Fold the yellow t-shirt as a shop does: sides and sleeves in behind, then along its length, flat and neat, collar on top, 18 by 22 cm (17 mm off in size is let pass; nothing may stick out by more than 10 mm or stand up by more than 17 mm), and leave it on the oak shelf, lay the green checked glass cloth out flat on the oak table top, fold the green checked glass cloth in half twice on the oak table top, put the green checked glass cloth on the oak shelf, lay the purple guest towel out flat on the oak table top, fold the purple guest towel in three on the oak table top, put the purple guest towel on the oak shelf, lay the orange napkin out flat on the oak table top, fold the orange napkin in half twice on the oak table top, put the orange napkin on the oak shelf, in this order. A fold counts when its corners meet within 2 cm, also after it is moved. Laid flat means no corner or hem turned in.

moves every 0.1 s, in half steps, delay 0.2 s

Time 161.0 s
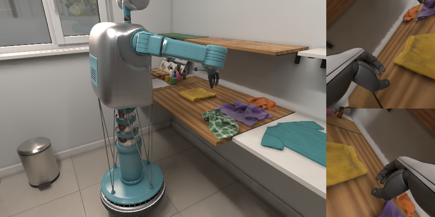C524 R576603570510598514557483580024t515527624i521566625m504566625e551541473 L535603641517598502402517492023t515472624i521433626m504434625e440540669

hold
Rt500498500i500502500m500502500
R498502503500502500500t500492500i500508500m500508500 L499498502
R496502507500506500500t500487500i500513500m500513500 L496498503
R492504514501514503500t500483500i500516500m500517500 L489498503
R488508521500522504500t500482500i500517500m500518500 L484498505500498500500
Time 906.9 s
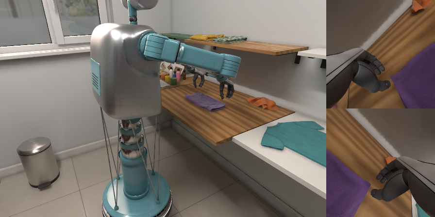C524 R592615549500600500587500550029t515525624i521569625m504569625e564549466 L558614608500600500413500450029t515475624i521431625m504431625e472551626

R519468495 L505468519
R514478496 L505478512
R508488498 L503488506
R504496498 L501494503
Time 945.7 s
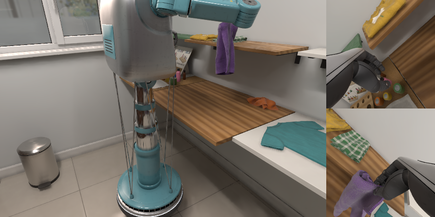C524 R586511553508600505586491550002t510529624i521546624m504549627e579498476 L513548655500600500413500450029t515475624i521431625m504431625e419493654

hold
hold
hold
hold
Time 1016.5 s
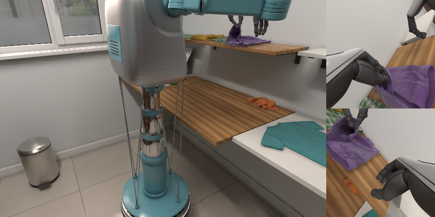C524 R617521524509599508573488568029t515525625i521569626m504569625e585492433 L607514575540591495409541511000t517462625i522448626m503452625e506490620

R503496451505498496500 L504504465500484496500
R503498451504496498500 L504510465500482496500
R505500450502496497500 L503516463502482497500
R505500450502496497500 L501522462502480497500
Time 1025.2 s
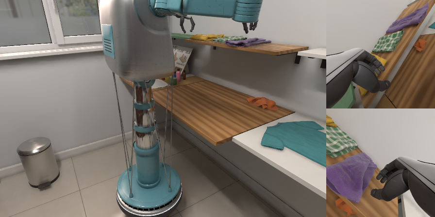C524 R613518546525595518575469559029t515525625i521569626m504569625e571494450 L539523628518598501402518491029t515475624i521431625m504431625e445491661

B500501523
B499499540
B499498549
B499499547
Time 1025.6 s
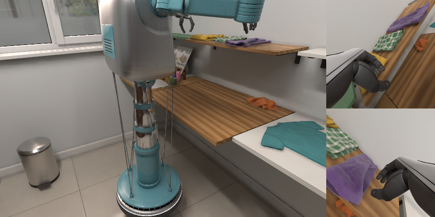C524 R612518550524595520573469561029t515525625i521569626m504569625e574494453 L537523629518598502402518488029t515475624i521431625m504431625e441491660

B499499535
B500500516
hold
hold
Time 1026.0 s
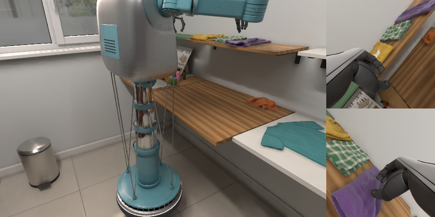C524 R608518568521595522564469570029t515525625i521569626m504569625e583494468 L523523637517598505405518475029t515475624i521431625m504431625e424491655

hold
hold
hold
hold
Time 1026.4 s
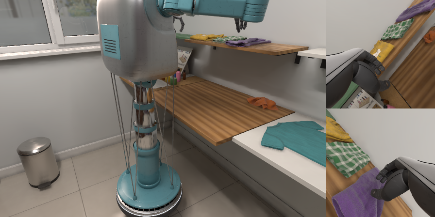C524 R609518569521595523564469570029t515525625i521569626m504569625e583494468 L523523637517598505405518474029t515475624i521431625m504431625e423491655

hold
R504500501500502500500
R512502505499504502500
R526502506497510503500
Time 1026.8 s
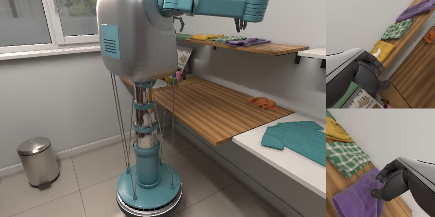C524 R608518569521595523564469570029t515525625i521569626m504569625e583494468 L522523637517598505405518474029t515475624i521431625m504431625e423491655

R539504509496516505500
R552506512495520506500
R558508514496524507500
R561506514496524507500
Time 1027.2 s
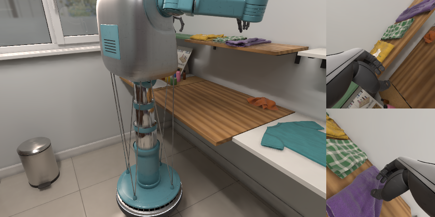C524 R614519570520596520570472566029t515525625i521569626m504569625e584494472 L522523637517598505405518474029t515475624i521431625m504431625e423491655

R561506514494524508500
R561506514494524508500
R560508516495524506500
R558510514495524506500
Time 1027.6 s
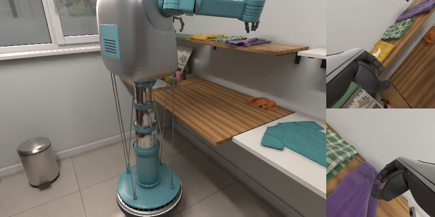C524 R626520573517598513582479554029t515525625i521569626m504569625e586494482 L522523637517598505405518474029t515475624i521431625m504431625e423491655

R558514514495522506500
R557518513496520507500
R554524513495520509500
R548528514495518509500
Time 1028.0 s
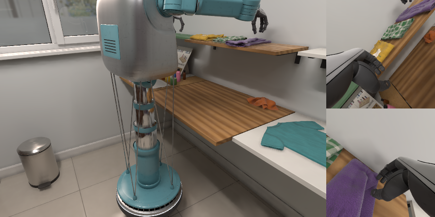C524 R639523575513599506591486540029t515525625i521569626m504569625e586493495 L522523637517598505405518474029t515475624i521431625m504431625e423491655

R538526513496514507500
R525518508499508504500
R515510504499504502500
R507504501500502500500
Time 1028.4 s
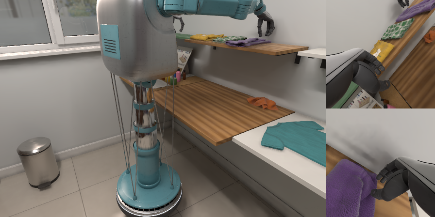C524 R649528578506600502596494528029t515525625i521569626m504569625e583492509 L522523637517598505405518474029t515475624i521431625m504431625e423491655

hold
hold
hold
R500502500501506498500
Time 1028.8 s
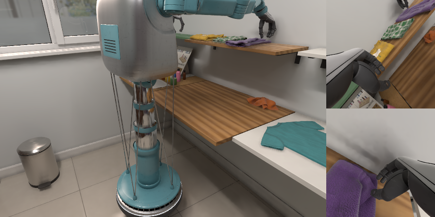C524 R651529579505600501596495526029t515525625i521569626m504569625e582491513 L522523637517598505405518474029t515475624i521431625m504431625e423491655

R502502501501510496500
R502502504501516496500
R500504503501518496500
R502504501499520494500
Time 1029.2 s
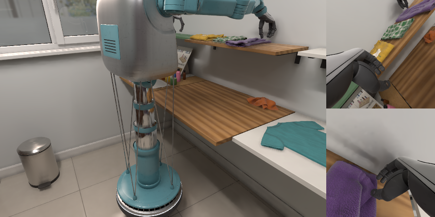C524 R651530579507600502598493521029t515525625i521569626m504569625e582492513 L522523637517598505405518474029t515475624i521431625m504431625e423491655

R502504501499520494500
R502502504501520493500
R502504501501520493500
R502508501501516496500
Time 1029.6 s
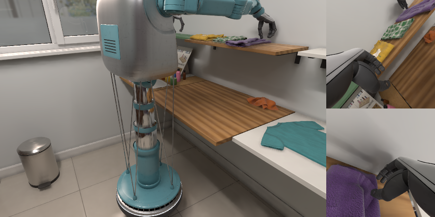C524 R651530579511599501599489506029t515525625i521569626m504569625e580492516 L522523637517598505405518474029t515475624i521431625m504431625e423491655

R502512501500510497500
R500516500
R499518502e500500500
R500516500
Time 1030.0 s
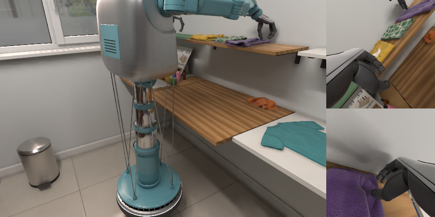C524 R652532579514599500599486496029t515525625i521569626m504569625e579492520 L522523637517598505405518474029t515475624i521431625m504431625e423491655

R500510500
R500508500
hold
hold
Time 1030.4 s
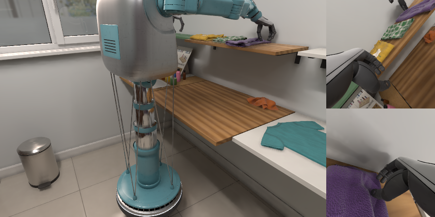C524 R652535579514599500599486496029t515525624i521569626m504569625e579493520 L522523637517598505405518474029t515475624i521431625m504431625e423491655

R497504500t500505500i500494500m500495500
hold
R494506501t500505500i500493499
R494504501t500505500i500493499m500495500
R496504499i500494500
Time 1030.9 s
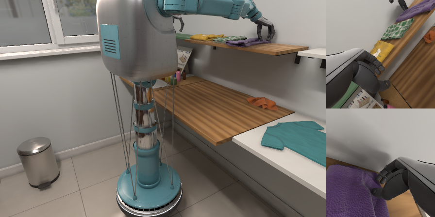C524 R651535580514599500599486496021t515528624i521564626m504565625e579493519 L522523637517598505405518474029t515475624i521431625m504431625e423491655

R496504499t501504500m500495500
R496502499t501504500i500495500m500495500
R494500501t501504500i500494500m500495500
R493500499t500505500i500493500m500495500
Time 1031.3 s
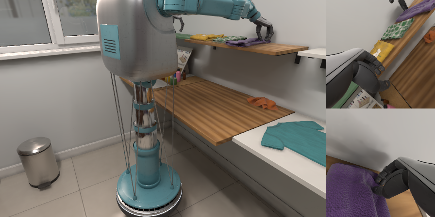C524 R650535580514599500599486496011t515533624i521559626m504560625e579493518 L522523637517598505405518474029t515475624i521431625m504431625e423491655

R493500499t500505500i500493499m500495500
Rt500505500i500491498m500494500
Rt500506500m500494500
R500500500t500508500i500496499m500494500
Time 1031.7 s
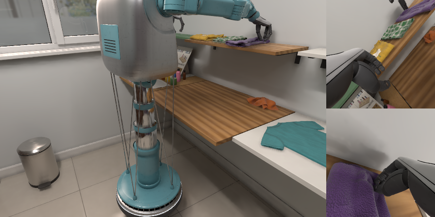C524 R649535580514599500599486496002t515537625i521554627m504554626e580494517 L522523637517598505405518474029t515475624i521431625m504431625e423491655

Rt501511497i499492497m500497498
Rt503525490i498482493m501491495
Rt505538480i496473486m501486491
Rt506542476i497471484m501485491
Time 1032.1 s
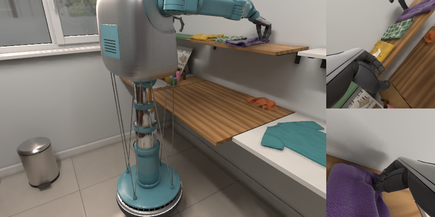C524 R648534580514599500599486496000t514539626i521551626m504552626e580493517 L522523637517598505405518474029t515475624i521431625m504431625e423491655

Rt507541477
hold
R500500500i497481488m501485492
hold
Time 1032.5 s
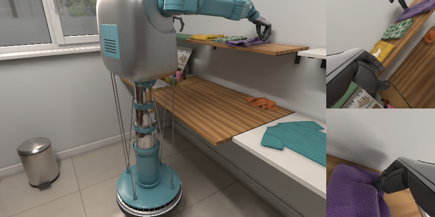C524 R648535580514599500599486496000t513542624i521542623m504551625e580493517 L522523637517598505405518474029t515475624i521431625m504431625e423491655

hold
R501498498
R503496500501496498500
R504492501500494497500
R504490501499492494500
R504486501499490494500
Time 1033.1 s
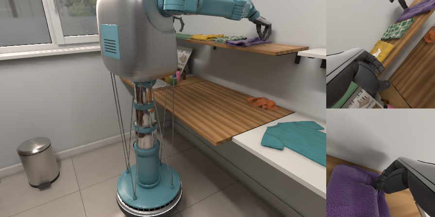C524 R649534580515599500599485498000t512543624i521543623m503551625e580493516 L522523637517598505405518474029t515475624i521431625m504431625e423491655

R504488501499490494500
R504488501501490496500
R506490499501492496500
R503494500
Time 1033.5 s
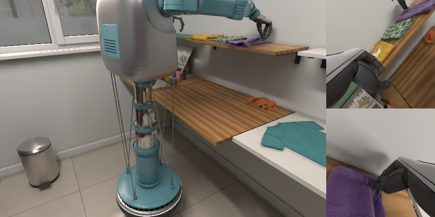C524 R650531580519598501598481505000t512543624i521543623m503551625e581493514 L522523637517598505405518474029t515475624i521431625m504431625e423491655

R502496501500498497500
hold
R500500500500498500500
hold
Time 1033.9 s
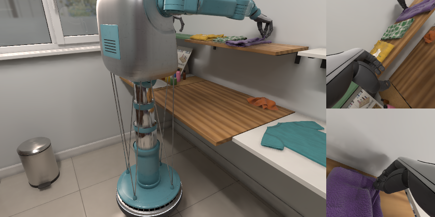C524 R650530580521598502597479508000t512543624i521543623m503551625e582493512 L522523637517598505405518474029t515475624i521431625m504431625e423491655

hold
hold
R503500500501498498500
R506498499501492496500
R508498499501488496500
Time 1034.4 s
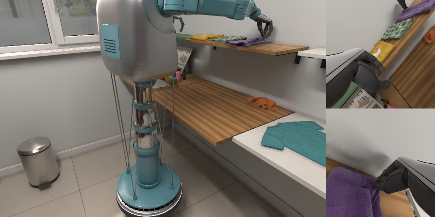C524 R650530580521598502597479509000t512543624i521543623m503551625e582493512 L522523637517598505405518474029t515475624i521431625m504431625e423491655

R510498500502486494500
R511496499502484491500
R513496497502482491500
R511498499501482493500
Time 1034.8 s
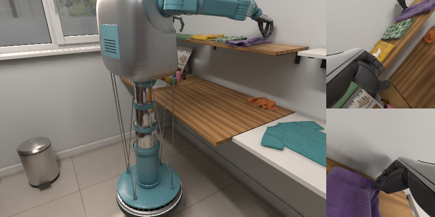C524 R652530580524597505596476516000t512543624i521543623m503551625e583494509 L522523637517598505405518474029t515475624i521431625m504431625e423491655

R511500499501484493500
R510500500504484493500
R510500500504484493500t508537479
R512502502504482493500
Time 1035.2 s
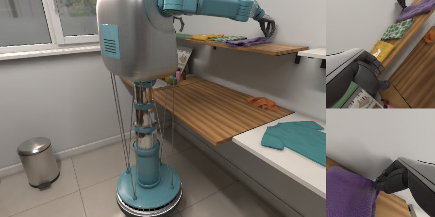C524 R655529580529595509591470527000t512543624i521543623m503551625e584495504 L522523637517598505405518474029t515475624i521431625m504431625e423491655

R512504502504482493500
R510504500504484493500
R509502502504486493500
R507502501504488493500
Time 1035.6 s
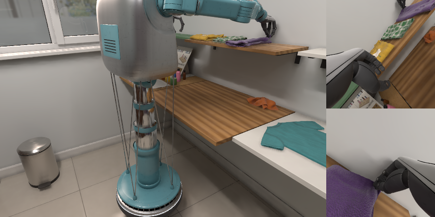C524 R657529581532593515585464538000t512543624i521543623m503551625e584496500 L522523637517598505405518474029t515475624i521431625m504431625e423491655

R504502501501490496500
R504502501501494498500
hold
hold
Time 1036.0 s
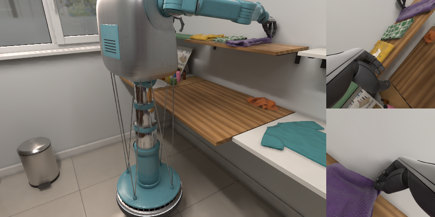C524 R659530581535592520580460545000t512543624i521543623m503551625e585497498 L522523637517598505405518474029t515475624i521431625m504431625e423491655

hold
R500504500
R499506502
R499508502
R497508503
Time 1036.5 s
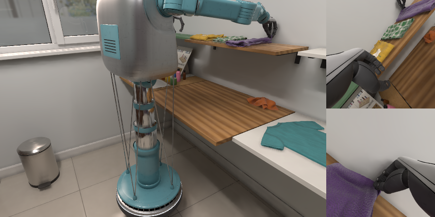C524 R659530581535591520579459545000t512543624i521543623m503551625e585498498 L522523637517598505405518474029t515475624i521431625m504431625e423491655

R497510503
R497510503
R498508506
R496504507
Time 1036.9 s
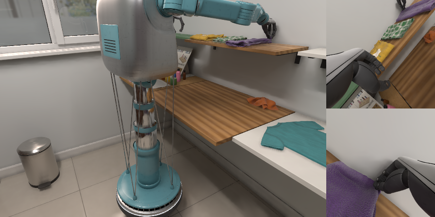C524 R659532582535591520579459545000t512543624i521543623m503551625e584499498 L522523637517598505405518474029t515475624i521431625m504431625e423491655

R494504508
R494504508
R495504506
R496504505
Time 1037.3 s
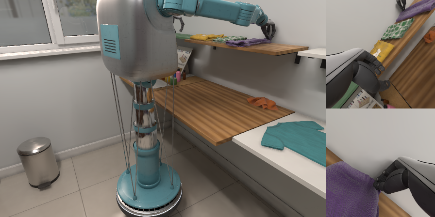C524 R658533583535591520579459545000t512543624i521543623m503551625e584499499 L522523637517598505405518474029t515475624i521431625m504431625e423491655

hold
hold
hold
hold
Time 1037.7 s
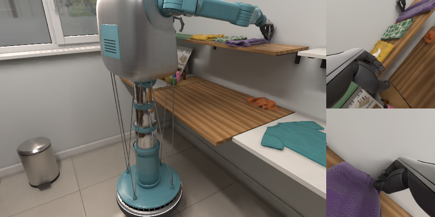C524 R657534584535591520579459545000t512543624i521543623m503551625e584500500 L522523637517598505405518474029t515475624i521431625m504431625e423491655

R498500499t507533482i497484490m502487493
R497498497t505516492i499498498m501497497
R495498496501500498500t503495499i501514502m501508499
R494498498t504486501i501519503m502511500
R494498498501500498500t504483502i501516502m502510500
R496496499t503486501i500510501m502507500
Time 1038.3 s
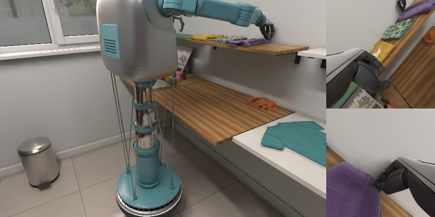C524 R657534583536591521579459545000t512545622i521548624m503555625e584500499 L522523637517598505405518474029t515475624i521431625m504431625e423491655

Rt501491501m501502500
hold
hold
Rt500499500
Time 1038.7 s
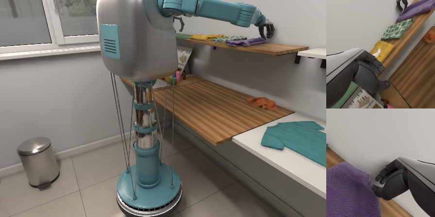C524 R656533583536591521579458545020t516529624i522563625m505565625e584500497 L522523637517598505405518474029t515475624i521431625m504431625e423491655

Rm500499500
R498498499t499500500
R498492499500500497500t499500500e502490494
R500482497t499501500
R499474494501498498500t500502500
R499470489
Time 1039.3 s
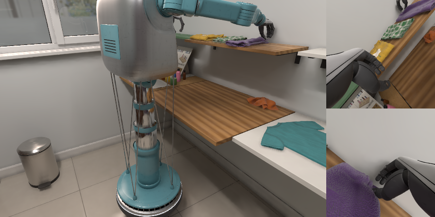C524 R656532583537590521578457545021t515528624i521563625m504563625e584499497 L522523637517598505405518474029t515475624i521431625m504431625e423491655

R498470480500498500500t500502500
R500474472499496502500
R500476466497494503500
R499480463497494503500
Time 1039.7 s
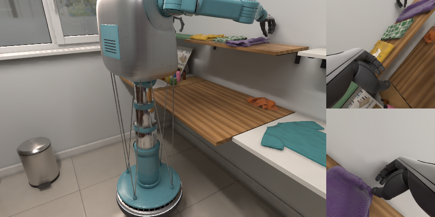C524 R655526580537590522578457546018t515530624i521563625m504563625e585497493 L522523637517598505405518474029t515475624i521431625m504431625e423491655

R499482463499494504500
R499490460499492504500
R499494457497490503500
R499500457497488503500
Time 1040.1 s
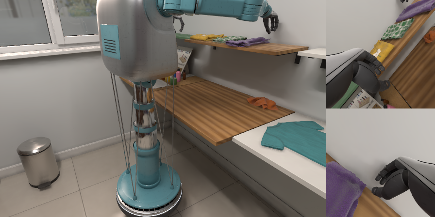C524 R655521572534591522577459550018t515530624i521563625m504563625e586494486 L522523637517598505405518474029t515475624i521431625m504431625e423491655

R499502457496486505500
R499504457496486505500
R499504457497486503500
R499504457497486503500
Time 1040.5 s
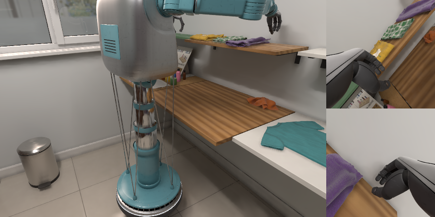C524 R655522563529593523572463558018t515530624i521563625m504563625e585493477 L522523637517598505405518474029t515475624i521431625m504431625e423491655

R497504456496486505500
R497504456496486505500
R499504457496488505500
R499504463497488503500
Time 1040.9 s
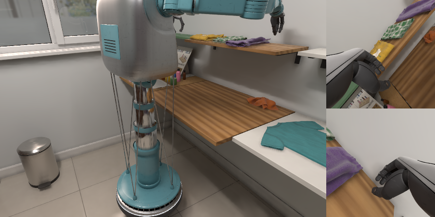C524 R654522553525594524567466566018t515530624i521563625m504563625e584492469 L522523637517598505405518474029t515475624i521431625m504431625e423491655

R498504467497490503500
R501502477499494502500
R500500487499496502500
hold
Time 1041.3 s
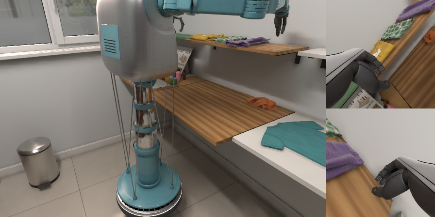C524 R654523546521595524562469572018t515530624i521563625m504563625e582492463 L522523637517598505405518474029t515475624i521431625m504431625e423491655

hold
hold
R493500496t500495500i500505500m500506500
R482498493 L501502498
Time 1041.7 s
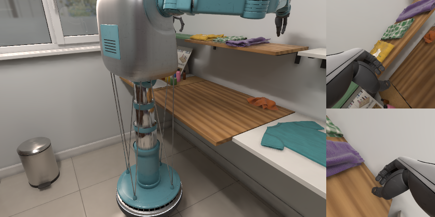C524 R654523545520595524561469573018t515530624i521563625m504563625e582492462 L522523637517598505405518474029t515475624i521431625m504431625e423491655

R463494488 L501504496500498500500
R446490481500502500500t500498500 L502506494
R431488474 L502506494500496500500
R422486472500502500500 L504506493500496500500
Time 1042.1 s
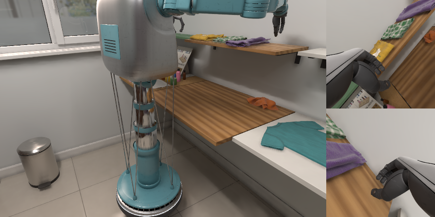C524 R648522543520595523561469573028t515526624i521568625m504569625e580491459 L523524637517598505405518474029t515475624i521431625m504431625e424491655

R418486471499504502500 L504508493500496500500
R418490471 L504510493500496500500
R417496475500502503500 L504514493500496500500
R417502478500504503500 L504520493500496500500
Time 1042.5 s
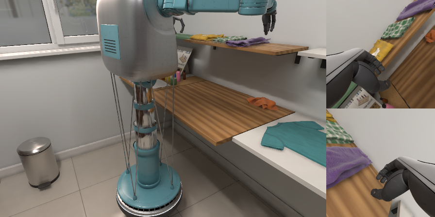C524 R631519537521595523563469571028t515525624i521568625m504569625e574489446 L523525635517598505406518471029t515475624i521431625m504431625e425492655

R416508482499504502500 L501524493500494500500
R415514484497504503500 L501528493500494500500
R415516487497504503500 L501530493500494500500
R419522488497504503500 L502532491500494500500
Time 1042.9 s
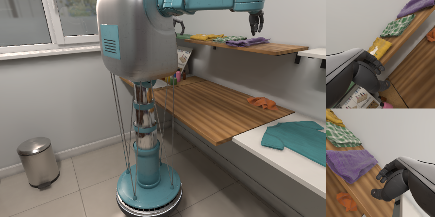C524 R613520532521595522566470569028t515525624i521568625m504569625e566486436 L524530634517598506407518467029t515475624i521431625m504431625e427494655

R432536491497502503500 L500534490500494500500
R445550494 L498538490500496500500
R460566498499500502500 L496542492500496500500
R470576501 L496544492500496500500
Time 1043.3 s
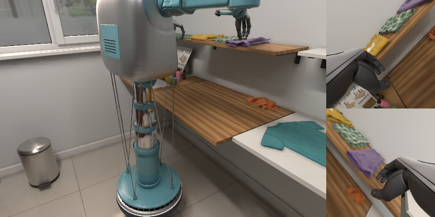C524 R597526530520596520568472568028t515525624i521568625m504569625e561484431 L524537632516598506409518463029t515475624i521431625m504431625e429498655

R475584502 L496544489500496500500
R476584501 L495546488500496500500
R479576501 L495542491500496500500e504516495
R483564502 L496534492
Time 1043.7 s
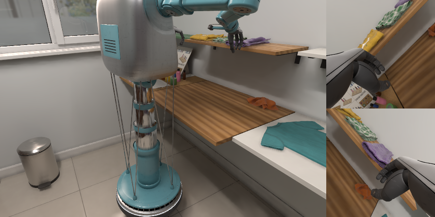C524 R591543530520596520568472568028t515525624i521568625m504569625e562486432 L523546630516598507410518461029t515475624i521431625m504431625e429503654

R489544501 L498522496500498500500
R493526499 L498514496
R497510500 L498506499
hold
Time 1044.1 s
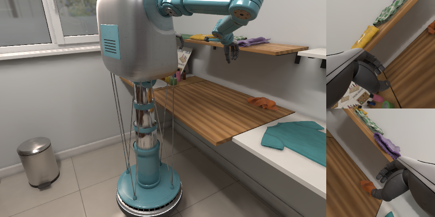C524 R587555530520596520568472568028t515525624i521568625m504569625e564490434 L522553628516598507411518459029t515475624i521431625m504431625e429506653

R500500500
hold
L500500500 B500499500
B496492500
B489479500
B483465501
